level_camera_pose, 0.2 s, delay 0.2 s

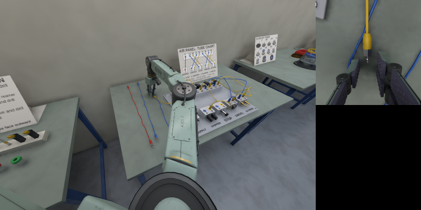R -49 509 664, -6 100 -2, -74 -5 -67, 27. Base. Camera 1353, 0 69 72, 100 0 0
R488627416494600498426495433027 B500500500

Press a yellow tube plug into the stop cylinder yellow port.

R492629411
